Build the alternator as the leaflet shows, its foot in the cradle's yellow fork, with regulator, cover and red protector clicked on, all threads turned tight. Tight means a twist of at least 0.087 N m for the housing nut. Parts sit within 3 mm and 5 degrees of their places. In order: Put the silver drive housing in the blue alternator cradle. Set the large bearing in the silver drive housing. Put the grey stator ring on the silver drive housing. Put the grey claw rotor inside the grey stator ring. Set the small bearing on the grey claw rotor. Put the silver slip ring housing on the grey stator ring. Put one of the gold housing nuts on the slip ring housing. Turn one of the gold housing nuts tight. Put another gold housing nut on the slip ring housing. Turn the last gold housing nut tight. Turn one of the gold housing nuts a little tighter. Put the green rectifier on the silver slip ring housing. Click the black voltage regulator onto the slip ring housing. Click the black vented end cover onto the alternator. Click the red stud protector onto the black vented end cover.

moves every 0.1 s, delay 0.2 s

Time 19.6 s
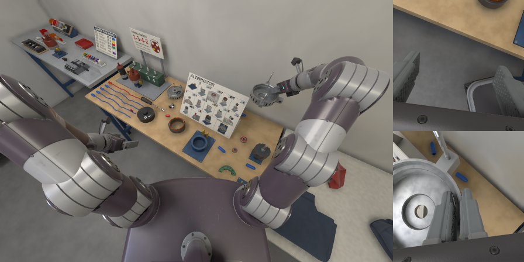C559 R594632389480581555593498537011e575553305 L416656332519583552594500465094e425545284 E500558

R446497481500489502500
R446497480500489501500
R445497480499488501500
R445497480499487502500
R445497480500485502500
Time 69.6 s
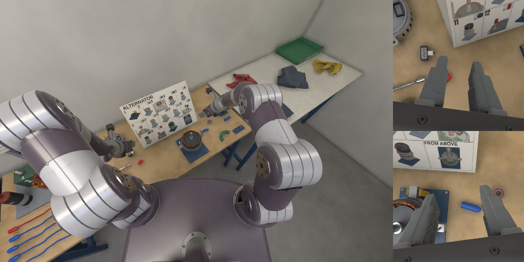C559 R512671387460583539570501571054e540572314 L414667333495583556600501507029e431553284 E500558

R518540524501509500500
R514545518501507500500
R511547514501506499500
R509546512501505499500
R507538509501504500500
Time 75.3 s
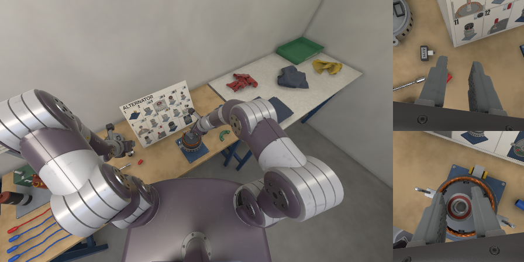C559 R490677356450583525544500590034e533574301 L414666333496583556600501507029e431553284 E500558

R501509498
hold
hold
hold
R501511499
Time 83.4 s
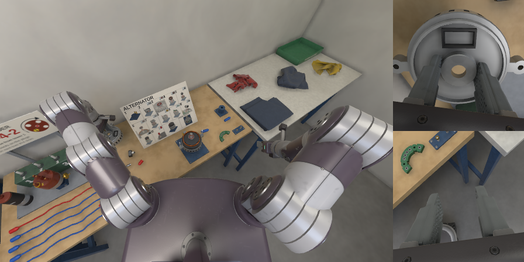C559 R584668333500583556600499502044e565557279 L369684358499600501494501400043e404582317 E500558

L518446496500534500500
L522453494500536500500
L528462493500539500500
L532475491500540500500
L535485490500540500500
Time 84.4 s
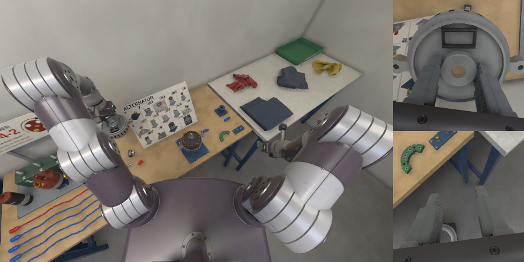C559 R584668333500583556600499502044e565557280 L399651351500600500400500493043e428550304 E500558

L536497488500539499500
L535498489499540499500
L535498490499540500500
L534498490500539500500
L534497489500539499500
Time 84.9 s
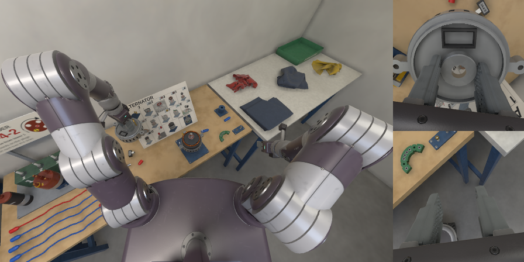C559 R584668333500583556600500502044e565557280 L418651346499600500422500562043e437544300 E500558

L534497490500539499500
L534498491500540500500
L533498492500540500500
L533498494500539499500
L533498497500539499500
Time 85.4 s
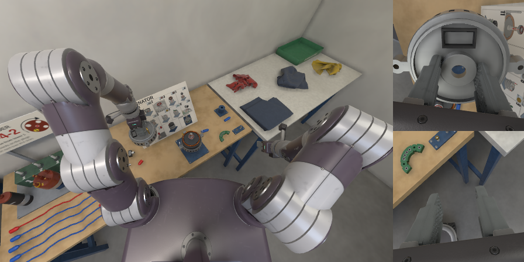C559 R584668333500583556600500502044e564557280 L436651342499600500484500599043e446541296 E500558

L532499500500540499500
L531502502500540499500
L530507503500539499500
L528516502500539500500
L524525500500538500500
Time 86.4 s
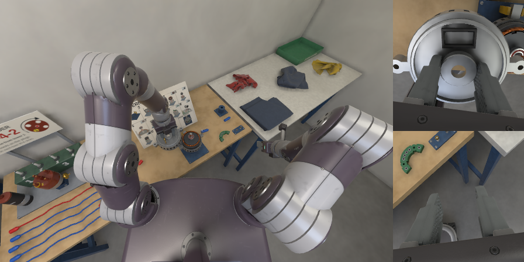C559 R584668333499583556600500502044e564557279 L463665342500600500591500541043e459549307 E500558

hold
hold
hold
L499498499
L498499499
hold
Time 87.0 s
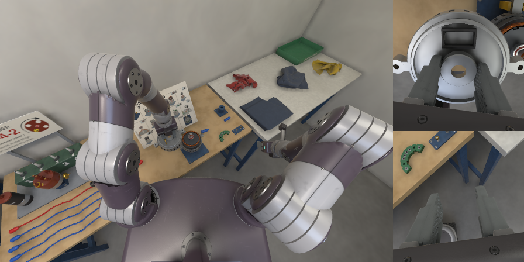C559 R584668333499583556600500502044e564557280 L463666342500600500592500540043e459549307 E500558

hold
hold
L512498505
L526498512
L535498516
L538498517501500499500
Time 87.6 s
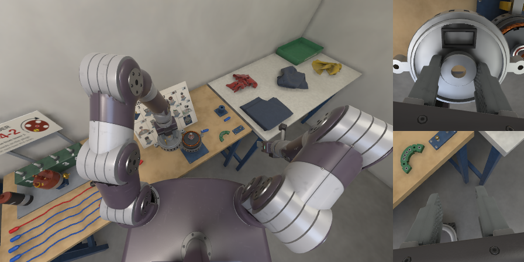C559 R584668333500583556600500502044e565557280 L467666344499600500592500540043e462550308 E500558

L539498518
L537499518
L530506514
L520514509
L510519504
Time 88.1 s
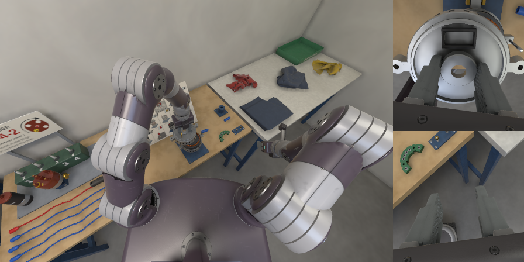C559 R584668333499583556600500502044e564557279 L484666353500600500592500540043e470555312 E500558

L503518501
L499511499
hold
hold
hold
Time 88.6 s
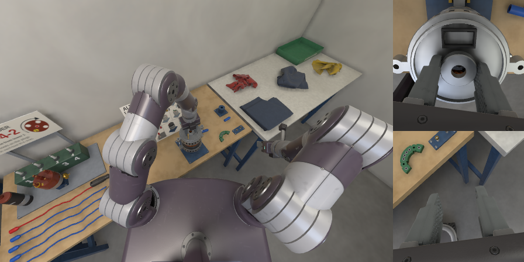C559 R584668333499583556600500502044e564557279 L490675355500600501592499540043e475562317 E500558

R499499499 L500502499
L500506499
L499507499
L499506499
L499506499
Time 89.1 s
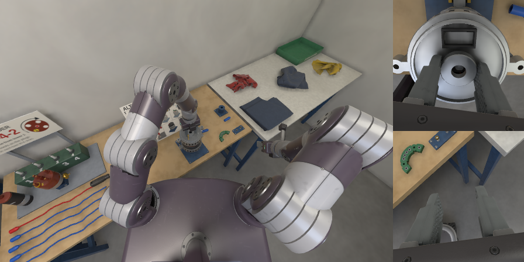C559 R584668333499583556600500502044e564557279 L490678355500600501592500540043e475564318 E500558

L499506499
L499504499
hold
hold
hold
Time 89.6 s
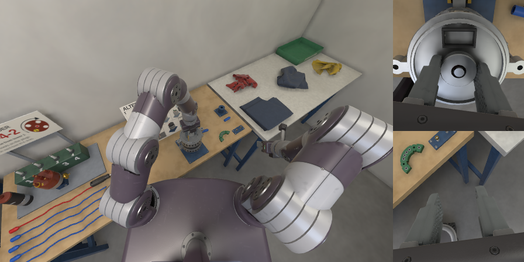C559 R584668333499583556600500502044e564557280 L490681356500600501591500540044e476566319 E500558

L498506498
L498513498
L498516498500500500500
L498514499
L498509499
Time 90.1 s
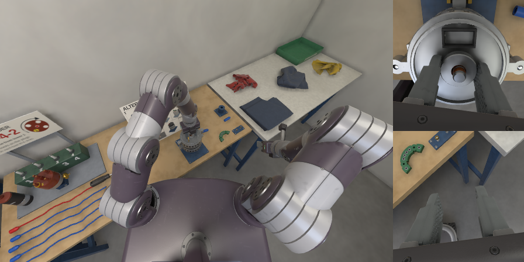C559 R584668333499583556600500502044e564557280 L490686356501600501591499541044e476569321 E500558

hold
hold
hold
L498508499499500500510
L498508499499500500509
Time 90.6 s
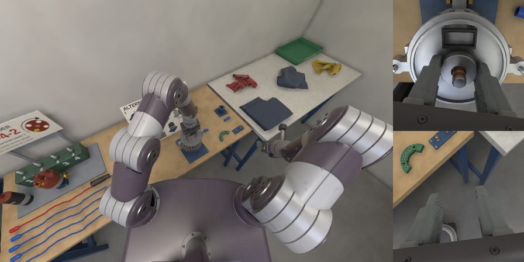C558 R584668333499583556600500502044e564557280 L490686356500600501591499541043e477570322 E500558

L498507499
L497507498500501500500
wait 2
L497494498
L496481498501500500500
L492465499503500501500
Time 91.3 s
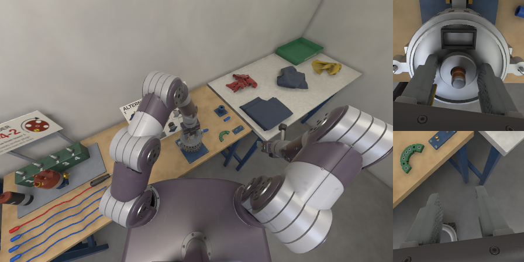C558 R584668333499583556600500502044e564557280 L490686356500600500591500541053e476569322 E500558

L485458495505499502500
L470466489507496504500
L455480486509492506500
L447491485509490506500
L444496483509490506500
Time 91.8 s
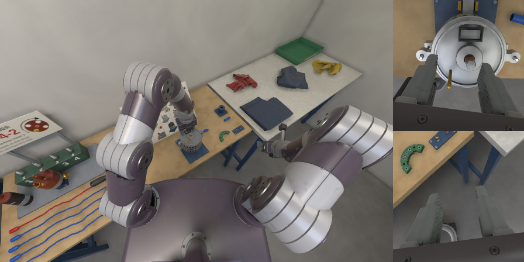C559 R584668333499583556600500502044e564557280 L481670353496599509590500544052e469554311 E500558

L444499482509489507500
L445499481509488507500
L445498481509488508500
L444498481508487509500
Re500500501 L443499481508486509500e482508473
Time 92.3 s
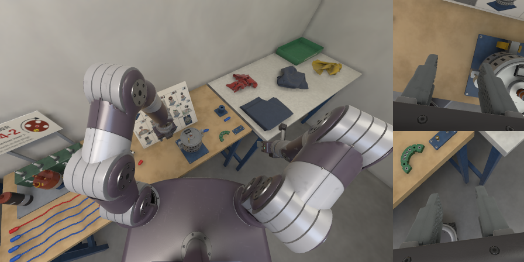C559 R584668333499583556600500502044e564557280 L452669344482595524579500561052e457552298 E500558

L443499481507485509500
L443498481507484509500e485505486
L445498481507485509500
L455499484506488508500e489506494
L468498488504490507500e492503501
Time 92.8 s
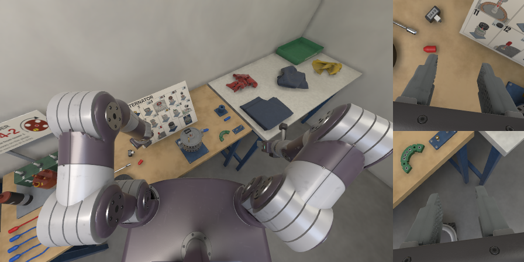C559 R584667333499583556600500502044e564556280 L425668335463589529562501578052e449555288 E500558

L482499494502494504500
hold
hold
L500499499
B500499501
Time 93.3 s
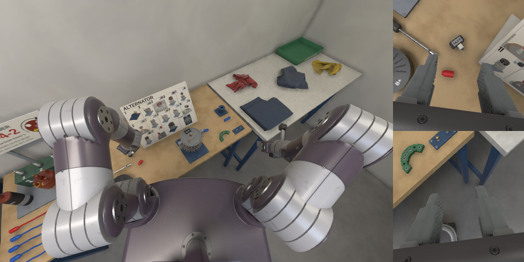C559 R584668333499583556600500502044e565557280 L411668330452583528551500586052e446557287 E500558

B501496510
B504489526
B507481543
B509475556
R504501501500500501500 B510472562
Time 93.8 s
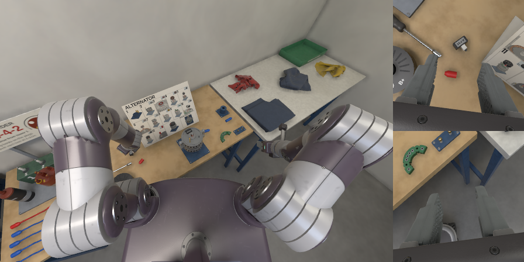C558 R584668333500583556600499502044e567557283 L411668331452583528551500586052e448557287 E500558

B510472563
R499500500 B509475557
L498500500 B507481545
B504488528
hold
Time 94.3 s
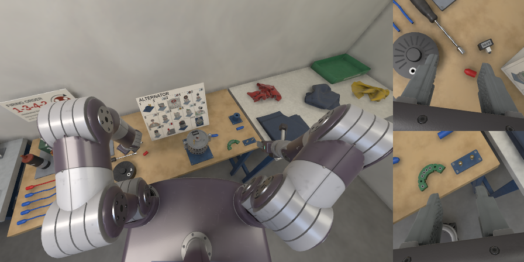C559 R583668333499583556600500502044e564557282 L410668330452583528551500586052e445557286 E500558

hold
hold
hold
hold
R501507504497488499495
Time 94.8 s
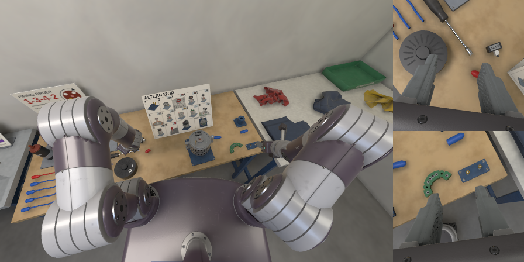C558 R584668333499583556600500502044e565557281 L411668330452583528551500586052e446557287 E500558

R500515507494476497491
R501520510492468496500
R501521510491464496500
R501521509491462495500
R501521508492462494495
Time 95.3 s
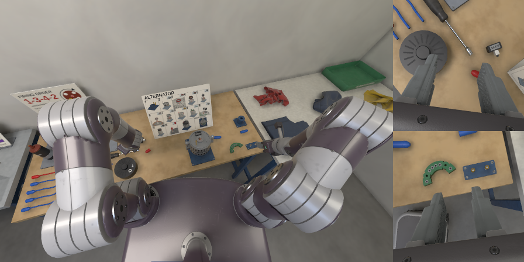C559 R584675336484588545593498538035e576560293 L411668330452583528551500586052e446557287 E500558

R502521508494462493500
R502520508495462492500
R503519507496462491500
R504519507497462491500
R505519508498462491500
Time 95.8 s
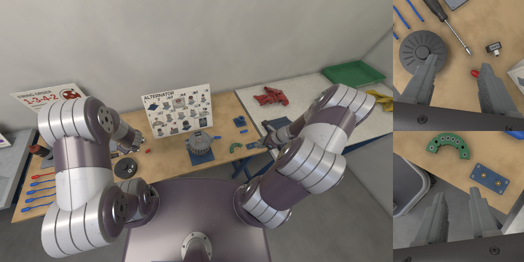C559 R585685341473594519551498586030e582568307 L411668330452583528551500586052e445557286 E500558

R505519509499462490500
R505519510501463490500
R505519511502463490500
R506519511503462490500
R506519511504464491500
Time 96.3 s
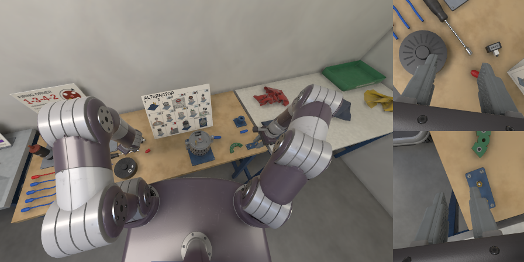C559 R588697346485599499475498597030e580580320 L411668330452583528551500586052e446557286 E500558

R505516510504469492500
R503511508503477494500
R501505504502487496500
hold
R500499499
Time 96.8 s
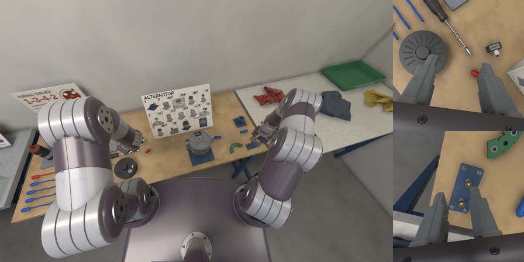C559 R591706352499600499427500569030e577586324 L411668330452583528551500586052e446557286 E500558

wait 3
R499499499
hold
R499499499
hold
hold
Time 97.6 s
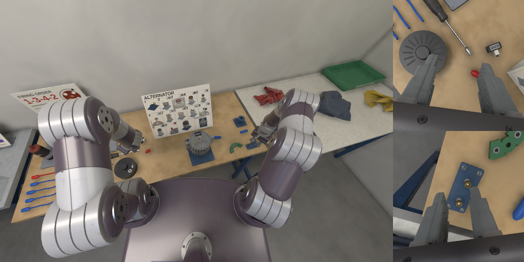C559 R591706352500600500427500568030e577586324 L411668330452583528551500586052e446557286 E500558

R498507502
R496515504500501500500
R495518505
R495518505500501501500
R496518503
R498515501
R499508500
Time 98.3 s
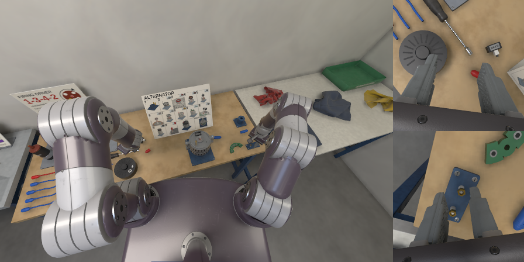C559 R589715355499600499428500569030e576595327 L411668330452583528551500586052e446557286 E500558

hold
hold
R500499499501501499471
R500499499
R500499499500500500500
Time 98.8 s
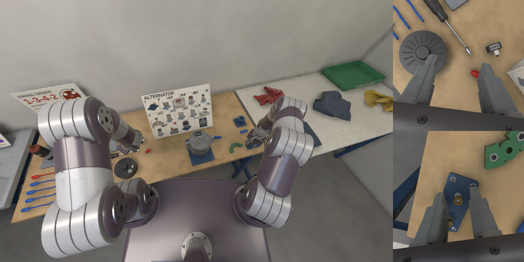C559 R589718355499600500428500569028e576597328 L411668330452583528551500586052e446557286 E500558

hold
hold
hold
R496487499500495500500
R492477499500487500500
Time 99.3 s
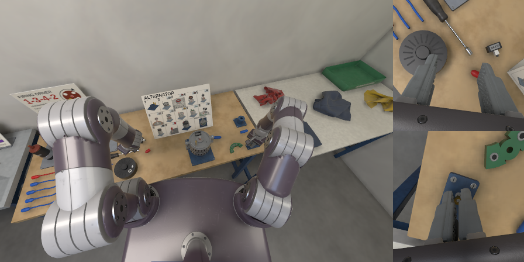C559 R589718355500600500428500569009e576598328 L411668330452583528551500586052e446557286 E500558

R483477499500474500500
R475482499500461500500
R472484499500454500500
R471484499500451500500
R471484499500451500500e481483503 Le500500499
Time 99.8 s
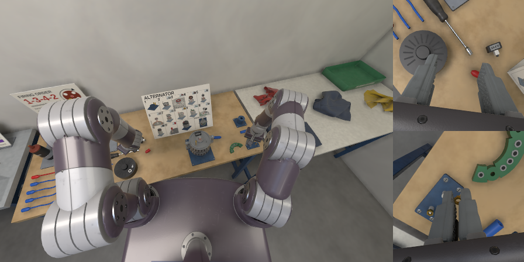C559 R579708355500600500402500522009e569587327 L411668330452583528551500586052e446557286 E500558

R471484499500451500500
R471484499500451500500
R470484498500451500500
R470484499500452500500
R471484499499452500500
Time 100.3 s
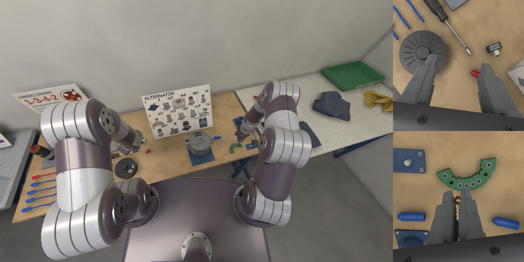C559 R564701355500600500424501436009e558579327 L411669330452583528551500586052e446558286 E500558

R472484499499451500500
R472484499500451501500
R471485498500451501500
R471485498500451501500
R472484499500451500500
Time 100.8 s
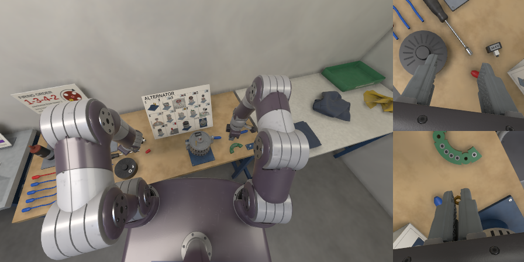C559 R548692355500600500504500400009e547572324 L411669330452583528551500586052e446558286 E500558

R472484499500451500500
R472484499500451501500
R472485499500451501500
R472485499501452501500
R473486499500455500500
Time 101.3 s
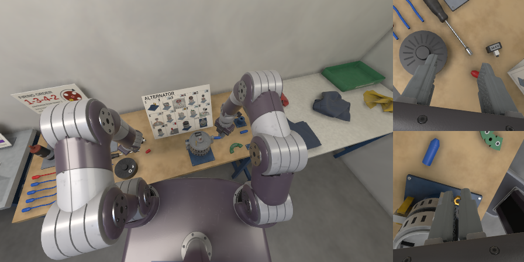C559 R535685355500600500576500435009e540567321 L411669330452583528551500586052e446558286 E500558

R479493499500465500500
R487501499500477501500
R495504499500488501500
R499501499
hold
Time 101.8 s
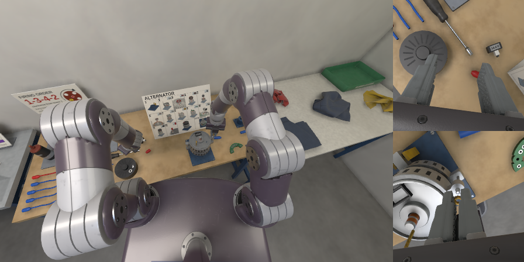C559 R524682355500600500600500494009e533565318 L411669330452583528551500586052e446558286 E500558

hold
hold
hold
R501504499
R501509499
R500509499
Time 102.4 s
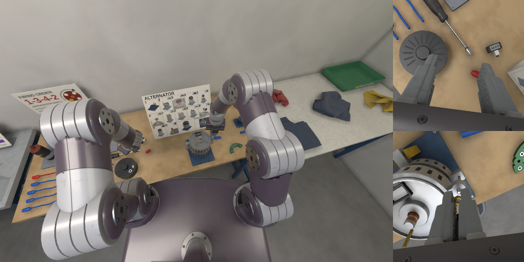C559 R523682355500600500600500495009e532566319 L411669330452583528551500586052e446558286 E500558

R500508500
R500507500
R501507499
hold
hold
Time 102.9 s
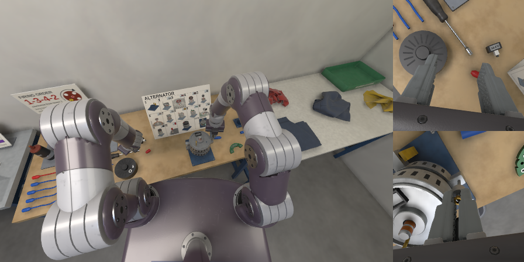C559 R523687355500600500600500495009e532570321 L411669330452583528551500586052e446558286 E500558

R500501499500524500500
R500501499500549500500
R500501499500558500500
R500501499500559500500
R500501498500559501500
